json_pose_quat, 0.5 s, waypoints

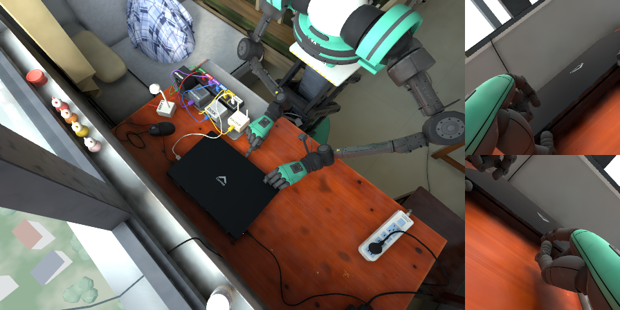R 487 91 -6, 50 5 -86, 86 11 51, 0, tips 33 78 95, 29 109 122, 5 40 64, -10 38 59, -22 37 55. L 548 251 28, 62 -17 -77, -74 20 -64, 24, tips 16 -20 107, 16 -73 108, 6 -44 74, -10 -40 66, -22 -39 60. Base. Camera 805 384 878, -24 -33 -91, -77 64 -3
{"right": {"position": [0.487, 0.091, -0.006], "rotation": [0.178, 0.638, 0.724, 0.193], "gripper": 0.000, "thumb": [0.033, 0.078, 0.095], "index": [0.029, 0.109, 0.122], "middle": [0.005, 0.040, 0.064], "ring": [-0.010, 0.038, 0.059], "little": [-0.022, 0.037, 0.055]}, "left": {"position": [0.548, 0.251, 0.028], "rotation": [0.208, -0.570, 0.747, -0.271], "gripper": 0.024, "thumb": [0.016, -0.020, 0.107], "index": [0.016, -0.073, 0.108], "middle": [0.006, -0.044, 0.074], "ring": [-0.010, -0.040, 0.066], "little": [-0.022, -0.039, 0.060]}, "base": [0.000, 0.000, 0.000]}

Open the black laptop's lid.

{"right": {"position": [0.491, 0.092, -0.007], "index": [0.029, 0.110, 0.122], "little": [-0.021, 0.037, 0.054]}, "left": {"position": [0.551, 0.251, 0.029], "gripper": 0.023, "thumb": [0.016, -0.020, 0.106], "ring": [-0.010, -0.040, 0.065], "little": [-0.021, -0.039, 0.059]}}
